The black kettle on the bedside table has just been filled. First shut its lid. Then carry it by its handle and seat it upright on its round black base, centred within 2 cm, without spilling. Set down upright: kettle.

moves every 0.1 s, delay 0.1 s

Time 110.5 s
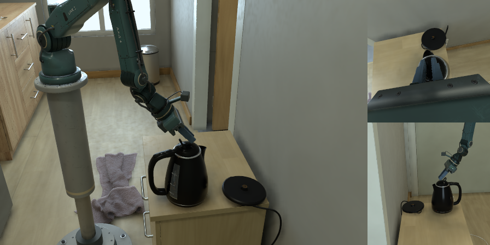C528 R506635483563577512519500402025

R470482491499497503524
R461493489499496504500
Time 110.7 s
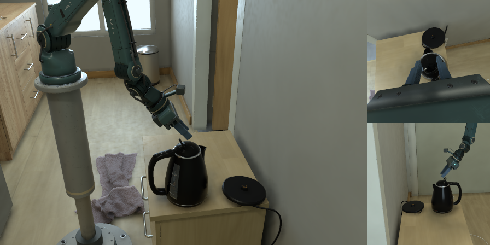C528 R501630482561578513521500402047

R457502489499496504500
R459515489500497504500
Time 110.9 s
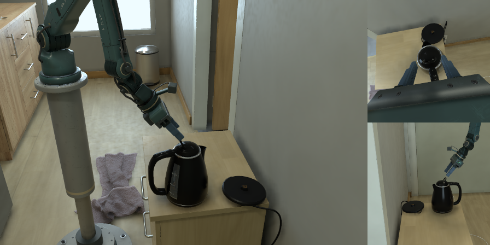C528 R493629480559580514523500403060

R465523491500497504500
R476523494
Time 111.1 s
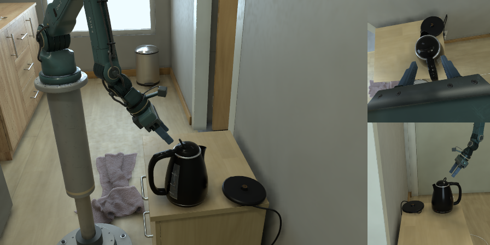C528 R486632478557581515525500403060

R485516496499498502500
R493508498
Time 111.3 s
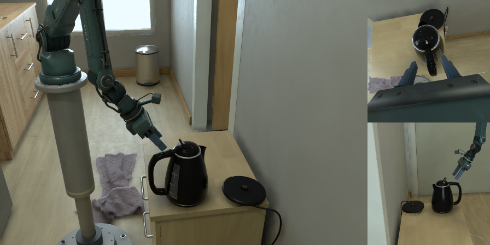C528 R481637477555582516527500404060

hold
hold
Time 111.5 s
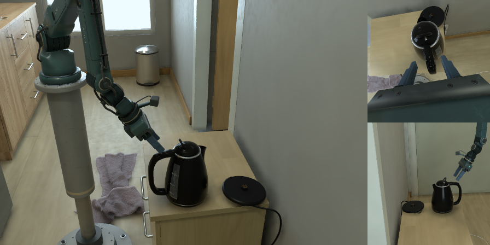C528 R480638476554583515527500404060

hold
R501507500
R502516500500501499500
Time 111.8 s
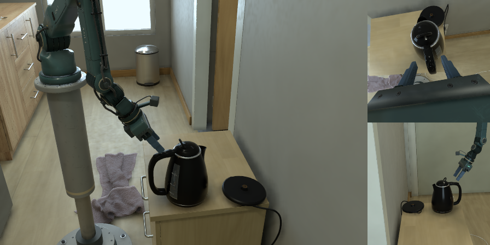C528 R480638476554583515527500404060

R502529501501501498500
R503538502501500497500
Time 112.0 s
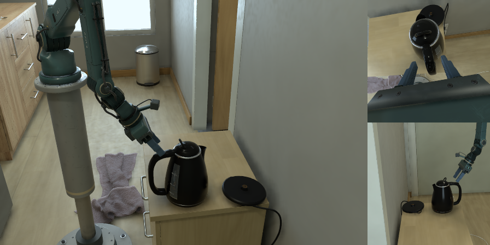C528 R480642476555582515527500404060

R505540502
R507536503
